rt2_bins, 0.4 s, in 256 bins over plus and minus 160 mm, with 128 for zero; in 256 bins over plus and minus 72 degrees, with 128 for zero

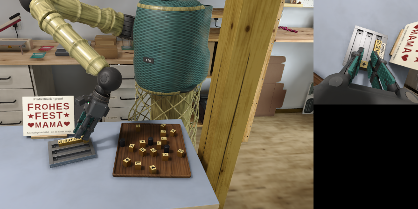R 713 15 920, 40 -30 -87, -61 -79 -1, 21. Base. Camera 1269 607 1460, -79 -40 -47, -48 88 4

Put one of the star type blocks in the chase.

0 129 128 120 128 128 128 254 128 128 128
